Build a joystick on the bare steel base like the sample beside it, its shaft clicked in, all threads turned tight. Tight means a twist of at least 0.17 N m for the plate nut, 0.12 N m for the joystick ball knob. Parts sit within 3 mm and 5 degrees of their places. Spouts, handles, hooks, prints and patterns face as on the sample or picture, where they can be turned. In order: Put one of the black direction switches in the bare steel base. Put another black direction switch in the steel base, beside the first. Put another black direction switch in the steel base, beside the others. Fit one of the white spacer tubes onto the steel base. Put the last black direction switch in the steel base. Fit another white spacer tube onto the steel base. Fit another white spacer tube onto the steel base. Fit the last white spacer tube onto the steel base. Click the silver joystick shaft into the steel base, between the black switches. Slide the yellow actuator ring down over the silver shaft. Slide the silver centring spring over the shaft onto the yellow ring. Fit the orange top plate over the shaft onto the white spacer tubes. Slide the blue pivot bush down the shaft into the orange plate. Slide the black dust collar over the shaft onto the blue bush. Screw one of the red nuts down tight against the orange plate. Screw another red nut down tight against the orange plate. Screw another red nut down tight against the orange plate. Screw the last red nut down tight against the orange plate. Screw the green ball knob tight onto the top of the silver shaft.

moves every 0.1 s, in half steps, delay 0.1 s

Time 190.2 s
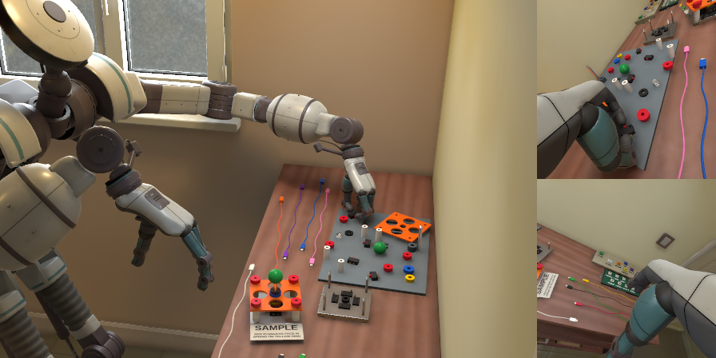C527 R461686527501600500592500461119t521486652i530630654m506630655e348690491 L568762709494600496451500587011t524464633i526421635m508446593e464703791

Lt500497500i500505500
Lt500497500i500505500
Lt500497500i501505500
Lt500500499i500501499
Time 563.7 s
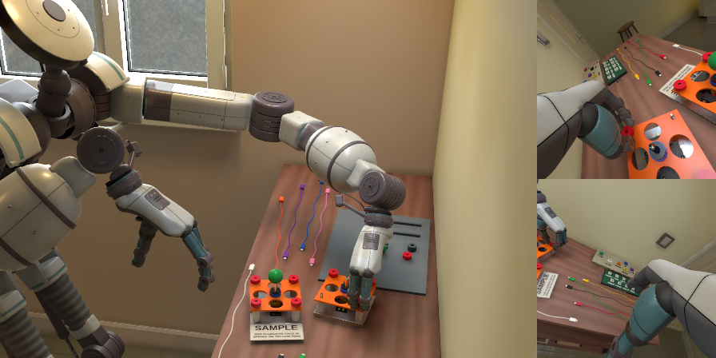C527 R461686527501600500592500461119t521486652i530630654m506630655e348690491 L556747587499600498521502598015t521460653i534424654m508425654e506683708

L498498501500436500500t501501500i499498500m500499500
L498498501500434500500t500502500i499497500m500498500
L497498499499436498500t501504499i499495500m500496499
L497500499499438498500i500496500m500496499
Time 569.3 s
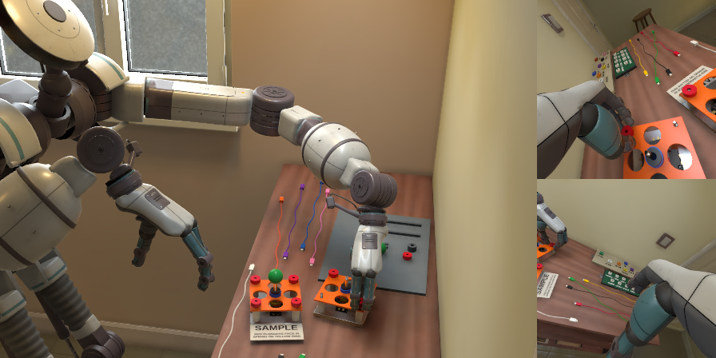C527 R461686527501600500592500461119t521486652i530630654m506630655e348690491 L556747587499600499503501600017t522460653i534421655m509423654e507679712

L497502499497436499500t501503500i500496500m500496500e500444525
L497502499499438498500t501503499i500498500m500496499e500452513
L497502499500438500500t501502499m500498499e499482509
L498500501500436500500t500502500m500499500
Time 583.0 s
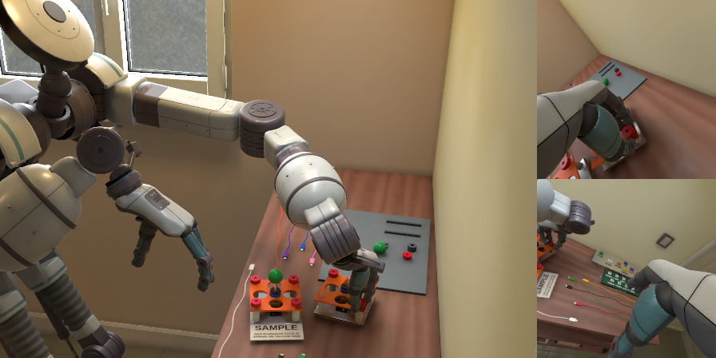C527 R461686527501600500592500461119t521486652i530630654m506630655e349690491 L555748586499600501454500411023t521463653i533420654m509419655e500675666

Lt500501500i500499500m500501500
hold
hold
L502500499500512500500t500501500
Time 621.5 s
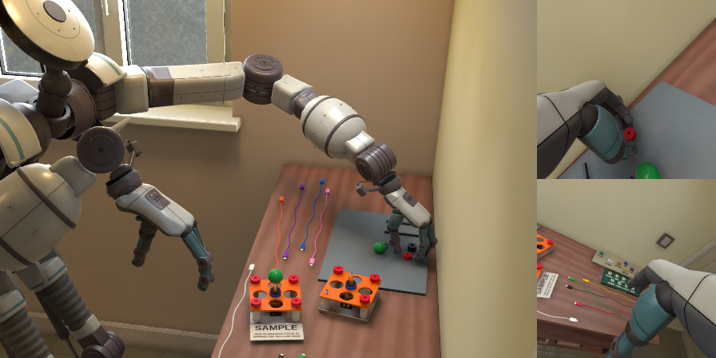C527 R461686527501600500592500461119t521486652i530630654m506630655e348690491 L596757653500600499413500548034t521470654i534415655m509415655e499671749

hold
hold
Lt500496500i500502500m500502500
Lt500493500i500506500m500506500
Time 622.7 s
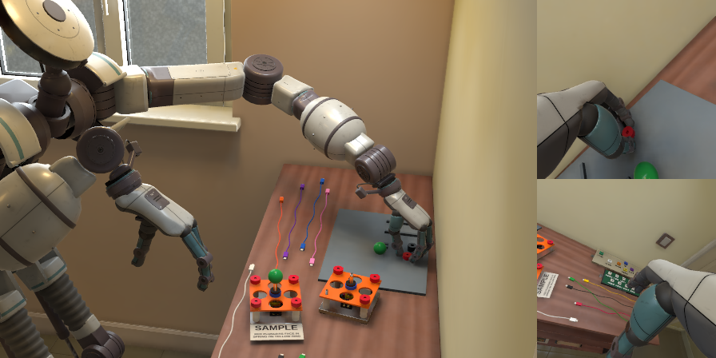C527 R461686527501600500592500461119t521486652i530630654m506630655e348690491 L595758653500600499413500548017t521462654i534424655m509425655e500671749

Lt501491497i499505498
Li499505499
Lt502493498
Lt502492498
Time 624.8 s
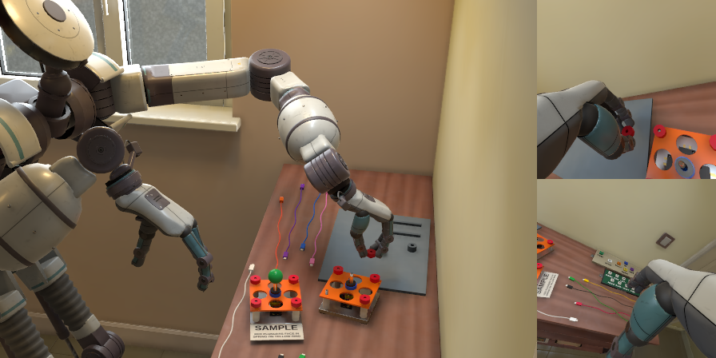C527 R461686527501600500592500461119t521486652i530630654m506630655e349690491 L564738623500600498407499464014t521459653i534424655m508426654e506660724

L417480419503436501500e504500373
L420486424501438502500e498484374
L429494431501444504500e491468382
L442500444503454501500e486462399
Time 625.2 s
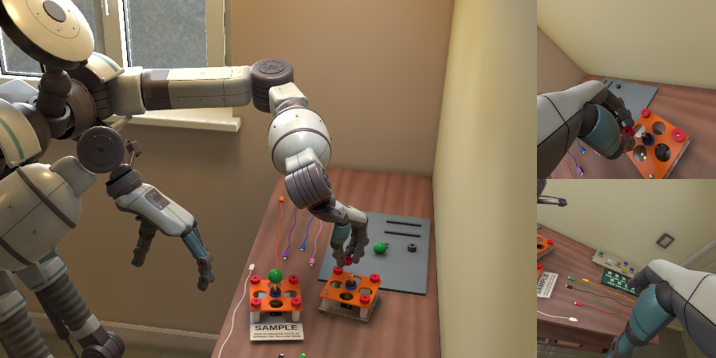C527 R461686527500600500592500461119t521486652i530630654m506630655e349690491 L547735608500600498431499428014t521459653i534424655m508426654e507659700

L455514456503464501500e485474416
L471530472501478502500e488482443
L487538486501488502500e491486461
L496534495e493488475
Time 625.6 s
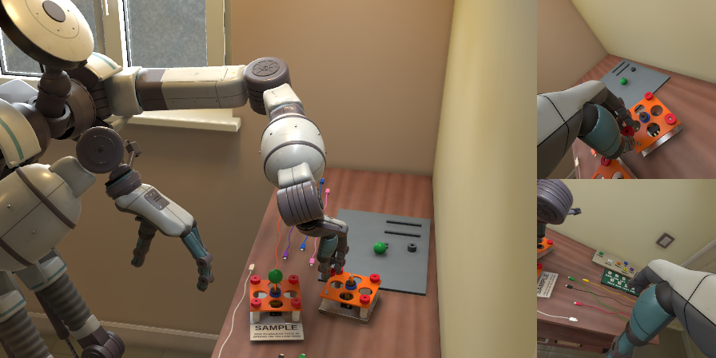C527 R461686527501600500592500461119t521486652i530630654m506630655e349690491 L538737599500600499451499413014t521459653i534424655m508426654e504653683

L499524498t501491498m501501500e495488485
L500512500t502490497m501502499
Lt501493498i499506498m501501500
hold
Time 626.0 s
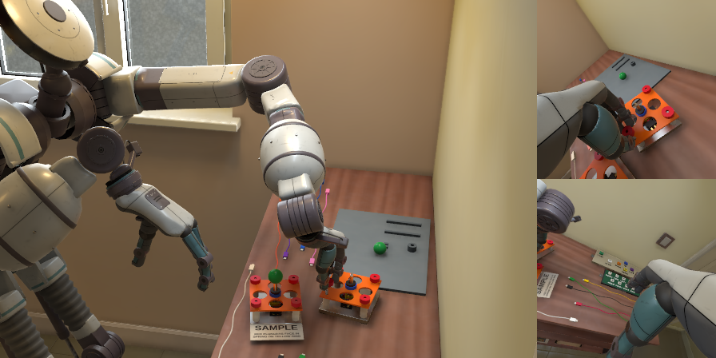C527 R461686527501600500592500461119t521486652i530630654m506630655e348690491 L537743599500600500453500412014t521459653i534424655m509426654e503651680

hold
hold
L498502501
L496504499
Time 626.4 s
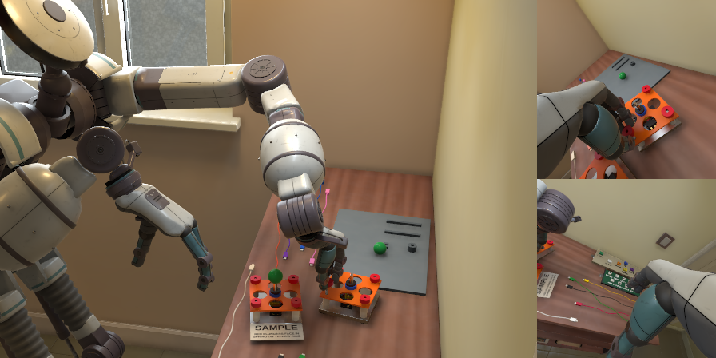C527 R461686527501600500592500461119t521486652i530630654m506630655e348690491 L537742599499600500453500412014t521460653i534424655m509425654e503651680

L497508499
L500510500
L500510500
L500508500
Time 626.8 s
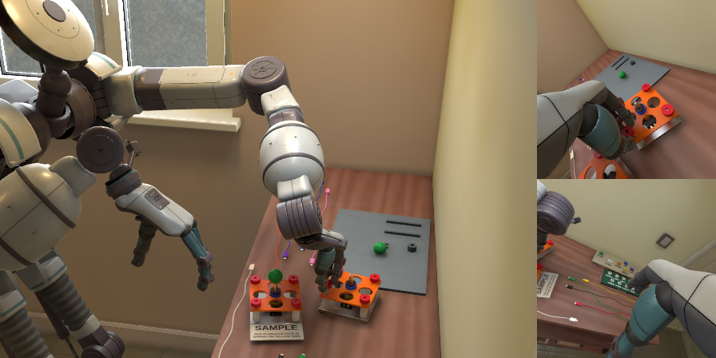C527 R461686527501600500592500461119t521486652i530630654m506630655e348690491 L537744599499600500453499412014t521460653i534424655m509425654e503652680

L500506500
L500506500
L500506500
L500506500t503493498
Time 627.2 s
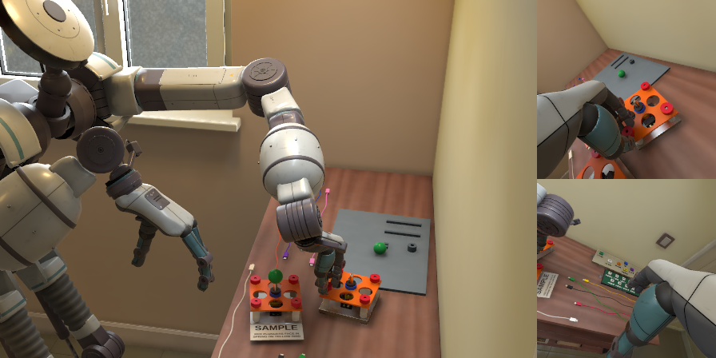C527 R461686527501600500592500461119t521486652i530630654m506630655e348690491 L537745599499600500453499412014t521460653i534424655m509425654e504653680

L500506500
L500506500
L500508500
L500506500
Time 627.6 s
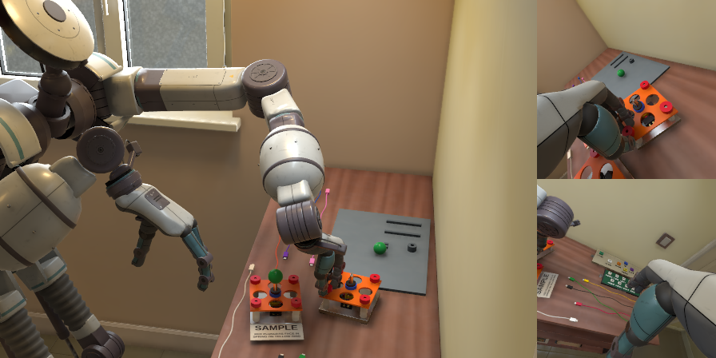C527 R461686527501600500592500461119t521486652i530630654m506630655e348690491 L537747599499600500453499412015t522460653i534424655m509426654e504654679

L500506500
L500506500
Lt501491498i498507498
L500506500t502490498m500502499
Lt502489498i498508498m499503499
L500500500
hold
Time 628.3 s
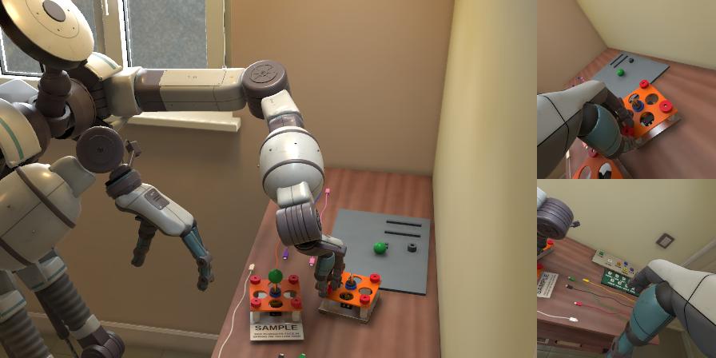C527 R461686527501600500592500461119t521486652i530630654m506630655e348690491 L537747599500600500453500412014t522459653i534424654m509426654e504654679

L500502500
hold
hold
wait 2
L500502500501512502500t501491497i499507497m501502499
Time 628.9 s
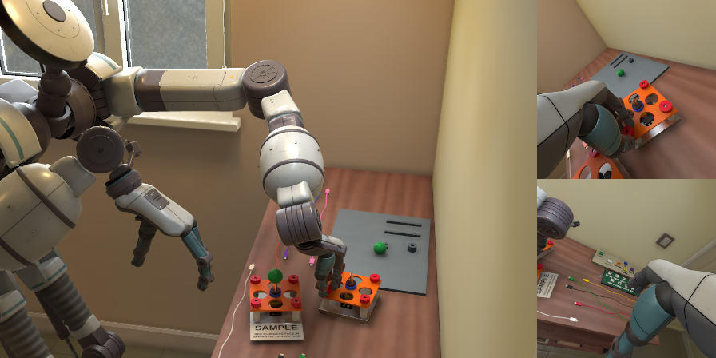C527 R461686527501600500592500461119t521486652i530630654m506630655e348690491 L537747599499600500453500412014t522459653i534424655m508426654e504654679

L500504500501528502500t501492498i499507498
L500504500498550501500m501501500
L501502502498568501500t501490497i498508498m500502499
L501502502498578501500t502489497m500503499
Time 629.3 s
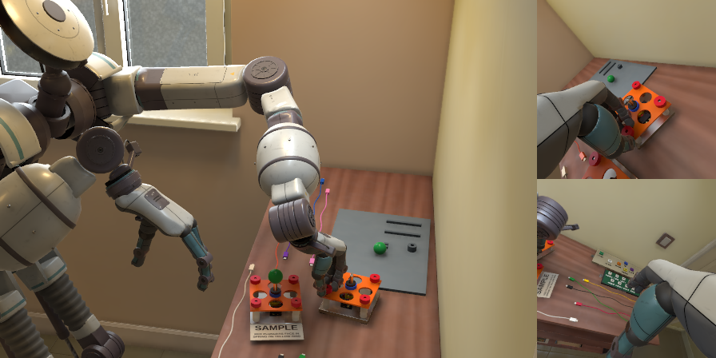C527 R461686527501600500592500461119t521486652i530630654m506630655e348690491 L537747599499600500434499425014t521459653i534424655m509425654e504653683

L501504502500582500500t502490497
L500502500500582500500
L500502500498582501500
L501504502498580501500
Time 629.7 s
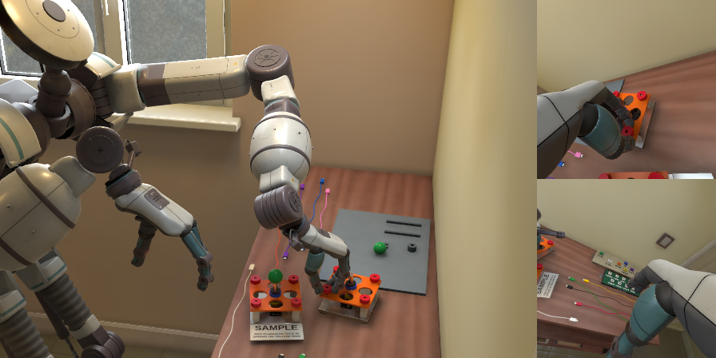C527 R461686527501600500592500461119t521486652i530630654m506630655e348690491 L536747599499600501404499472014t521459653i533424655m509425654e506649696

L499504503498580501500t502489497
L499504503498582501500t502488497i499508497m500503499
L501504502497584503500
L501504502497582503500
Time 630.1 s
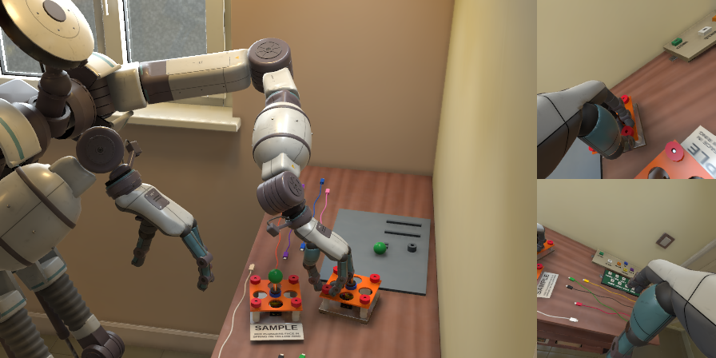C527 R461686527501600500592499461119t521486652i530630654m506630655e348690491 L536747599499600501404499528014t521459653i534424654m509426654e506649713

L499504503496578501500
L498504501498572501500t502487497i498509498m500504499
L498504501499568503500
L500504500499566503500
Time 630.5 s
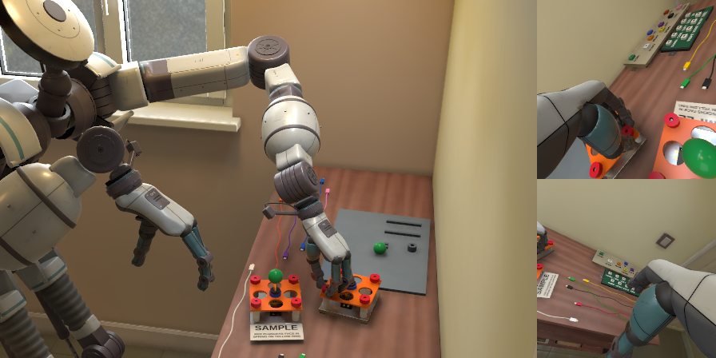C527 R461686527501600500592500461119t521486652i530630654m506630655e348690491 L536747599500600500431499572013t521459653i534424655m509425654e505651725

L500504500499566503500t503490497i498508497m500504498
L500506500499566503500t503492498i499507498m500503499
L498506501499564503500t503494498i499506498m500502499
L498504501499564503500
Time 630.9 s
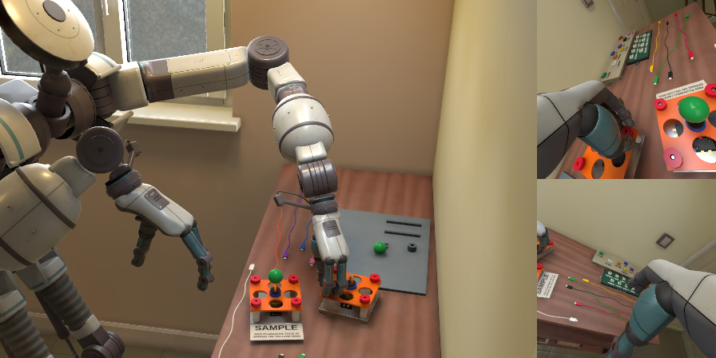C527 R461686527501600500592500461119t521486652i530630654m506630655e348690491 L537747599500600500470500595014t521459653i534425655m509425654e504652729

L498504501499566503500
L496504501499566503500t503491498m500503499
L496504501501556502500t503488497i498508498m500504499
L496504499501544502500t503489497i499507498
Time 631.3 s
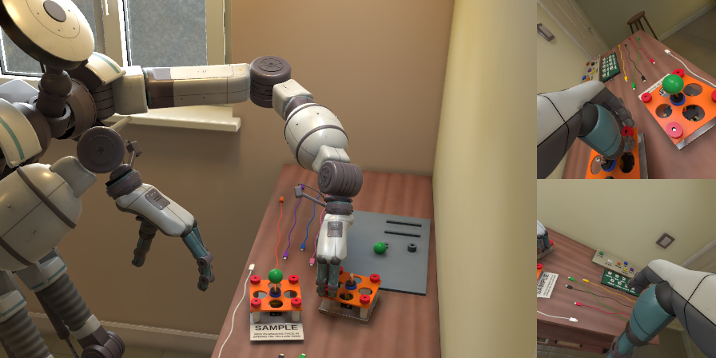C527 R461686527501600500592500461119t521486652i530630654m506630655e348690491 L537747599500600499514501599014t521459653i534425655m509425654e505666729

L496504499501516504500t501496499i500503499m500501499
L496504501501488504500t500501500i500499500m500499500
L494504502503460501500
L496504501502444499500t500501500i500498500m500499500
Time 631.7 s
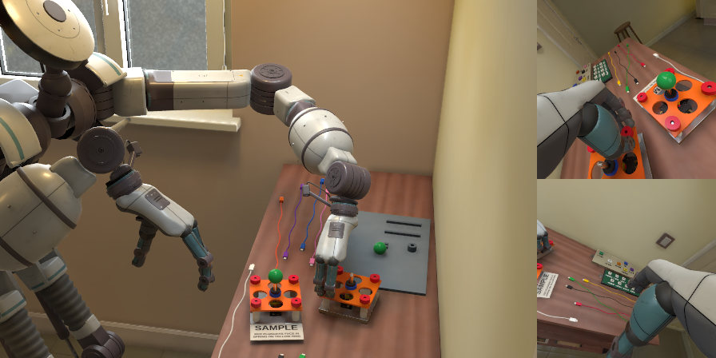C527 R461686527501600500592500461119t521486652i530630654m506630655e348690491 L537747599499600499519501598016t520460653i534424655m509424654e506670727

L496500501500436500500t500501500m500499500
L499498503500434500500t500502500i500497500m500498500
L499498503500434500500t501504500i500495500m500496500
L500500500500434500500m500497499
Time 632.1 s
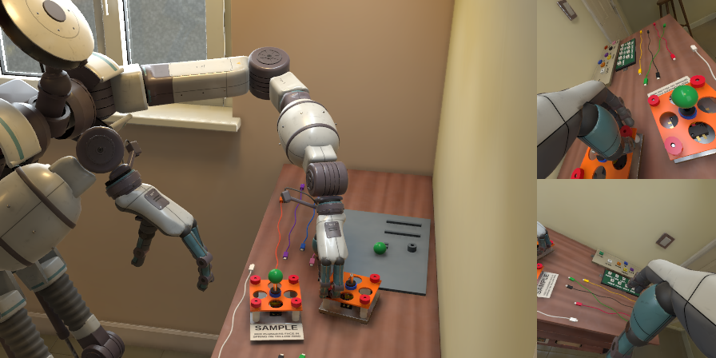C527 R461686527501600500592500461119t521486652i530630654m506630655e348690491 L536747600499600500476499597021t520462653i534421655m509421655e505660730

L499500498499434498500t500502500i500498500
L499500498499434498500m500500499
L499500498499432498500m500501500
L499500498500430500500t501500500m500500501
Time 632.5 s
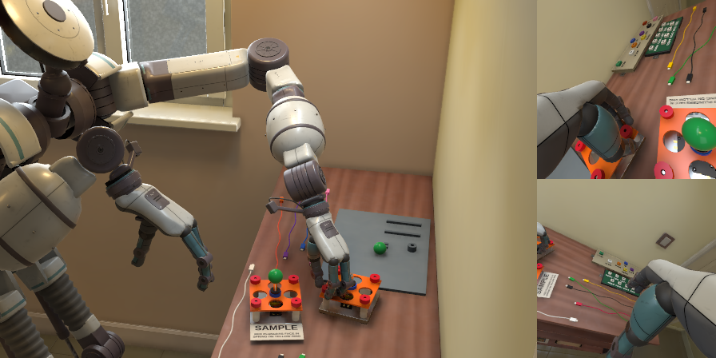C527 R461686527501600500592500461119t521486652i530630654m506630655e348690491 L536747600498600500437499577026t521465653i534419655m509419654e504654729

L499500498502426499500
L501500497502420499500
L501500496501418497500
L499500496501416497500
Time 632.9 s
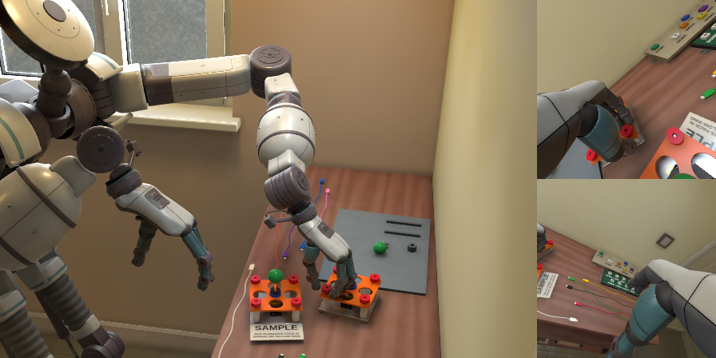C527 R461686527501600500592500461119t521486652i530630654m506630655e349690491 L536747599498600499407498536026t521465653i534419655m509418655e506657722

L499500496501416497500
L499498498502416499500
L499500498504416499500
L499498498504416499500
